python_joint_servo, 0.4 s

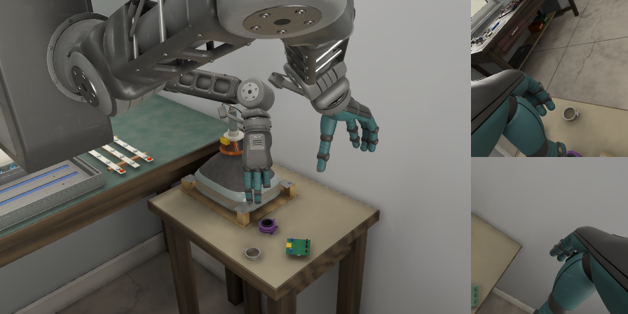R joints 11 118 -29 140 55 -35 68, 398 -363 295, 0 0 -100, 100 0 0, 96, tips 15 -12 123, 21 106 124, 4 106 125, -13 107 122. L joints 59 4 -84 77 93 -70 -68, 370 -148 131, 0 0 -100, 69 73 0, 49, tips 15 -15 124, 24 -79 125, 6 -79 125, -10 -40 66. Torso joints 357. Base. Camera -241 -804 714, 57 67 -48, 74 -67 -6
right.servo_j([0.184, 2.067, -0.514, 2.449, 0.967, -0.603, 1.186])
right.gripper.move(0.096)
right.move_thumb(0.015, -0.012, 0.123)
right.move_index(0.021, 0.106, 0.124)
right.move_middle(0.004, 0.106, 0.125)
right.move_ring(-0.013, 0.107, 0.122)
left.servo_j([1.026, 0.074, -1.462, 1.348, 1.618, -1.228, -1.192])
left.gripper.move(0.049)
left.move_thumb(0.015, -0.015, 0.124)
left.move_index(0.024, -0.079, 0.125)
left.move_middle(0.006, -0.079, 0.125)
left.move_ring(-0.010, -0.040, 0.066)
torso.move(0.357)
base.move(0.000, 0.000, 0.000)

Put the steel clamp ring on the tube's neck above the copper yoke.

right.servo_j([0.183, 2.066, -0.514, 2.449, 0.967, -0.604, 1.186])
left.servo_j([0.924, -0.032, -1.568, 1.265, 1.529, -1.071, -1.140])
left.move_index(0.024, -0.080, 0.126)
